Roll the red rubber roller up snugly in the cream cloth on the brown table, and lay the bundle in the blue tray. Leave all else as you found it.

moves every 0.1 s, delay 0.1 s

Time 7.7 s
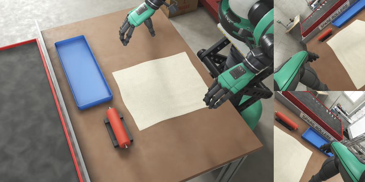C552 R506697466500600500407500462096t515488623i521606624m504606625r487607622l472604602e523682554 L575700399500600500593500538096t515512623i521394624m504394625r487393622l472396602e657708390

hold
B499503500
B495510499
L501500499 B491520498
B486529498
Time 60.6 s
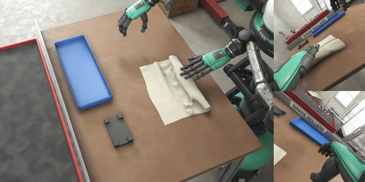C552 R501712493489599496408488464069t515505624i521589625m504589625r487589622l473589609e568698574 L572734454478597500593521531029t556396574i527357597m504346602r482355597l460377585e619702377

R500499500 L500511499
L499516498e505503497
L497517497e505503496
L491513495e505502496
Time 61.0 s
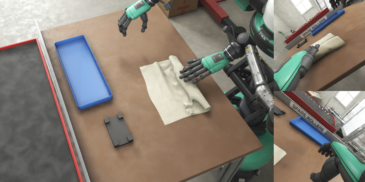C552 R501712493489599496408488464069t515505624i521589625m504589625r487589622l473589609e568698574 L572738453478597501593521531029t556396574i527357597m504346602r482355597l460377585e620704376

L485508493500500501500e505501496
L481506492l500502503e504498496
L479506491
L479505491
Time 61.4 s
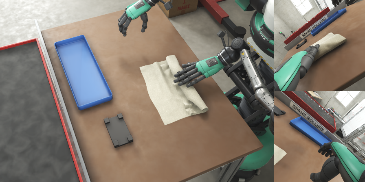C552 R501712493488599496408488464069t515505624i521589625m504589625r487589622l473589609e568697574 L565741450476597500592523531029t556396574i527357597m504346602r482355597l460374581e622703375

L479504491501500500500
L484503493l500503504
Ll500503503
Ll500503503
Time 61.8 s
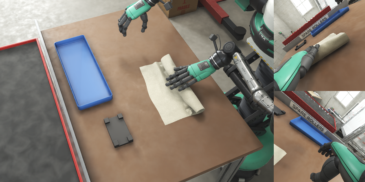C552 R501712493489599496408488464069t515505624i521589625m504589625r487589622l473589609e568698574 L558742447476597500592523531029t556396574i527357597m504346602r482355597l460376584e623703374

L500501500t500501500
L500501500l500503503
L496502498t500501501
L488503495500500500500l500502502
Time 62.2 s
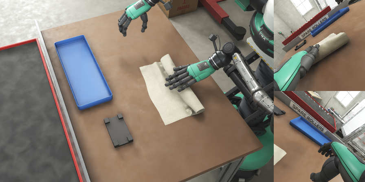C552 R501712493489599496408488464069t515505624i521589625m504589625r487589622l473589609e568698574 L557743447476597500592523531030t556396574i527357597m504346602r482355597l460378586e623703374

R500500500 L482504492t503501501
L479504491500500501500t500500501e498497500
Re500497501 L478504491l500498498e498496501
L478504492499500501500t499501502e497498502
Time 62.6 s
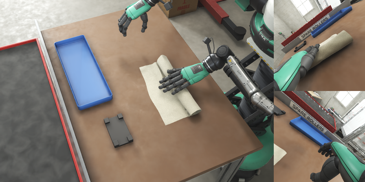C552 R501712493489599496408488464069t515505624i521589625m504589625r487589622l473589609e568698574 L550744444474597500592525531029t557396573i527357597m504346602r482355597l460380588e623703374

L479503492499500501500l500498498e497499502
L481504492499500501500t499501502
L485503494
L492502497t500501502
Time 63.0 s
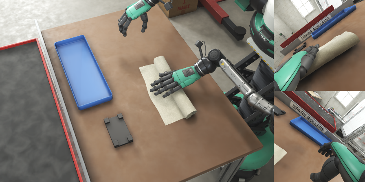C552 R501712493489599496408488464069t515505624i521589625m504589625r487589622l473589609e568697574 L541745441472596499591526531030t555396574i527357597m504346602r482355597l460378585e622702375

hold
hold
hold
hold
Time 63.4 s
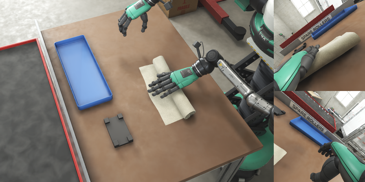C552 R501712493488599496408488464069t515505624i521589625m504589625r487589622l473589609e568697574 L540745441472596499591527531030t555397575i527357597m504346602r482355597l460377585e621702375

L501501500500500500500t500499500
hold
L495502497
L483503493499500501500t495498500
L473504489499500502500t494497500
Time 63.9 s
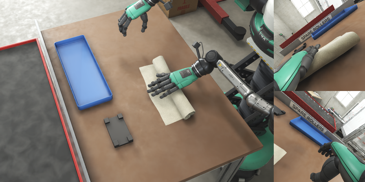C552 R501712493488599496408488464069t515505624i521589625m504589625r487589622l473589609e568697574 L539745440472596499591527531031t558397574i527357597m504346602r482355597l460377585e621702375

L468505487499500502500t499500500e494498505
L467506486499500502500t499500500e492498506
L467507486499500503500e492500507
L468507486499500503500e492502508
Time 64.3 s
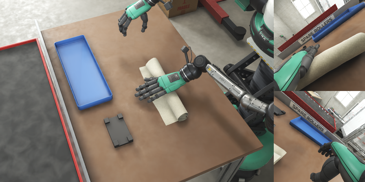C552 R501712493488599496408488464069t515505624i521589625m504589625r487589622l473589609e568697574 L525746435469595498590530530029t555396574i527357597m504346602r482355597l460377585e619701377

L469507487498500503500t499500500
L476507490t503502500
L488506495t505502500
Lt505502500
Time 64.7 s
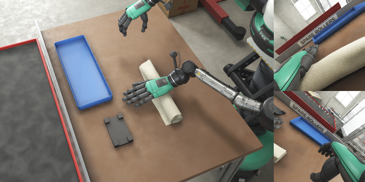C552 R501712493488599496408488464069t515505624i521589625m504589625r487589622l473589609e568697574 L514747430467594497590532530029t553396574i527357597m504346602r482355597l460377585e615701380

Lt503501500
Lt502500500
L500504500
L501493501
L504479502t499499500
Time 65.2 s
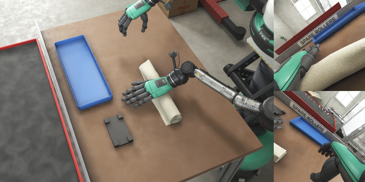C552 R501712493488599496408488464069t515505624i521589625m504589625r487589622l473589609e568697574 L514747430467594497590532530031t558397574i527357597m504346602r482355597l460377585e615702381

L519473508500500501500t498499500e506489491
L539478515501500499500e510490487
L551485520501500498500t499500500e512494487
L553489521501500497500t501500500e511498489
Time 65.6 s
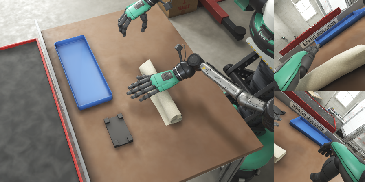C552 R501712493489599496408488464069t515505624i521589625m504589625r487589622l473589609e568697574 L522738433467594497590532530030t557396574i527357597m504346602r482355597l460377585e617698377

L547495519t499500500e509500493
L539503516e506503496
L524504510500500498500
L510503505
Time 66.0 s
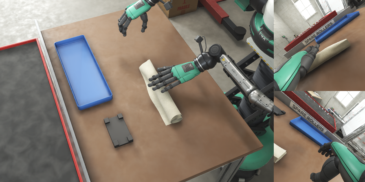C552 R501712493488599496408488464069t515505624i521589625m504589625r487589622l473589609e568697574 L541736441469595498590531531030t556396574i527357597m504346602r482355597l460377585e621698374

L502500501
hold
L501500500
L501507501
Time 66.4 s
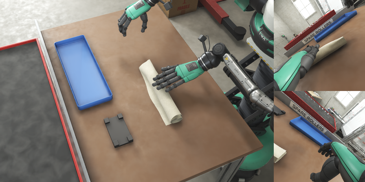C552 R501712493489599496408488464069t515505624i521589625m504589625r487589622l473589609e568697574 L544737442470595498591529531030t555396574i527357597m504346602r482355597l460377585e622699374

L501516502
L493518498
L482513493
L473509489500500501500
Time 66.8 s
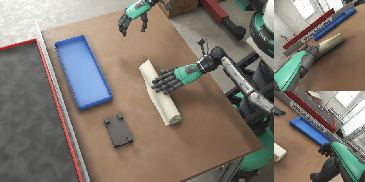C552 R501712493488599496408488464069t515505624i521589625m504589625r487589622l473589609e568697574 L543741442470595498591529531030t555396574i527357597m504346602r482355597l460376583e622701374

L469507487m500501500r500501501l500503504e495498504
L467506486l500504505e494497505
L467504486501500500500l500505506e493498506
L468505486500500501500l500505505e493500506
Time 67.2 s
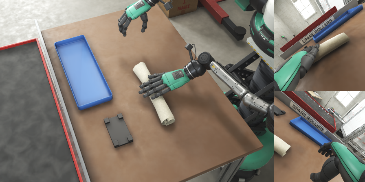C552 R501712493488599496408488464069t515505624i521589625m504589625r487589622l473589609e568697574 L529743436469595497590531530029t556396573i527357597m504347602r482355598l460376583e619700376

L467505486500500502500l500503504e492501507
L467504485499500503500t500501502l500501501e492501508
L468503486l500498499e491501510
L470504486499500502500t499501503l500498498e491501510
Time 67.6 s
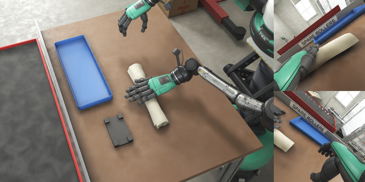C552 R501712493488599496408488464069t515505624i521589625m504589625r487589622l473589609e568697574 L515744431465594496589534530029t556396573i527357597m504347602r482356598l460379588e616700379

L472505488499500502500l500498498e491501510
L481504491499499502500
hold
Lt498500501
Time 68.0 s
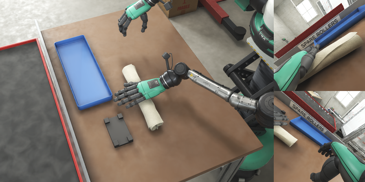C552 R501712493489599496408488464069t515505624i521589625m504589625r487589622l473589609e568697574 L506745428463593495588536530030t556397575i527357597m504347602r482356598l460377585e613700383

hold
hold
hold
Lt499499500
hold
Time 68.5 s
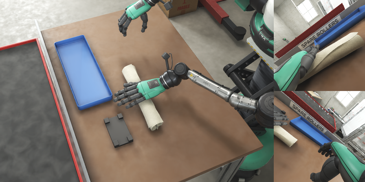C552 R501712493488599496408488464069t515505624i521589625m504589625r487589622l473589609e568697574 L506745427463593495588537530030t555397575i527357597m504347602r482356598l460377585e613700383

L500498499
L500486499t497499500
L502474494t496498500
L509468485t497499499
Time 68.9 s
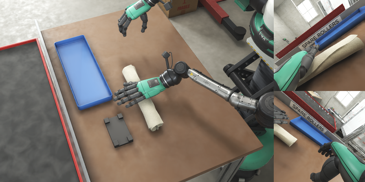C552 R501712493489599496408488464069t515505624i521589625m504589625r487589622l473589609e568697574 L506741427463593495588536530029t554396575i527357597m504347602r482356598l460377585e613700383

R501499495 L517473473t501500500e520485476
R502499482 L523481463t502501500e529487471
R504500468 L526489456t501500500e535491470
R505500455 L526491454t495498500e538493471
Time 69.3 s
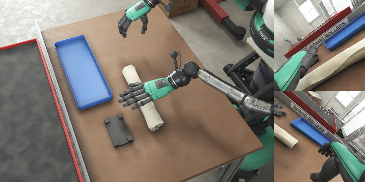C552 R502712488489599496408488464069t515505624i521589625m504589625r487589622l473589609e566697572 L513732415463593495588537530030t556396575i527357597m504347602r482356598l460377585e620694374

R505500448 L527491454t496498500e539493474
R505500445 L527491455t498499500e540493478
R506499446 L527490455t499500500e541492481
R506499446 L527491455e541492484
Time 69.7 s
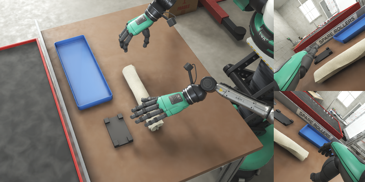C552 R503712467489599496407488464069t515505624i521589625m504589625r487589622l473589609e558699555 L523728396463593495588537530028t553395575i527357597m504347602r482356598l460377585e636692363

R506500446m500499500 L528491455t499500500e540492487
R506500445 L527491455t502500500
R507502446 L526491456t504501500
R509506448 L524492459
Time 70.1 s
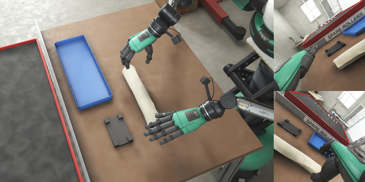C552 R505712444489599496407489464069t515505624i521589625m504588625r487589622l473589609e555698535 L534725377463593495588537530029t554395575i527357597m504347602r482356598l460377585e653688357

R510511453499499501500 L521493466
R510515463e505500472 L514495477t501500500
R508514476 L508497488
R505507489 L503498496
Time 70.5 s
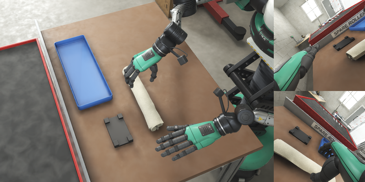C552 R509717427489599496408488463069t515505624i521589625m504588625r487589622l473589609e556698518 L542722365463593495588537530030t556396575i527357597m504347602r482356598l460377585e665687356

hold
Lt498499500
hold
L501500500
R503500501 L503500500t501500500 B502500500
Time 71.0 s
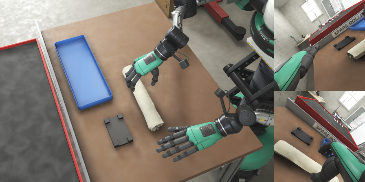C552 R510718425489599495408488463069t515505624i521589625m504588625r487589622l473589609e556698516 L542722364463593495588536530029t556396575i527357597m504347602r482356598l460377585e665686356

R507500501 L507500501 B506499499
R510500501 L510500501 B509498499
R510501501 L511501501t499500500 B512498499
R513501501 L513500502t498499500 B513498499
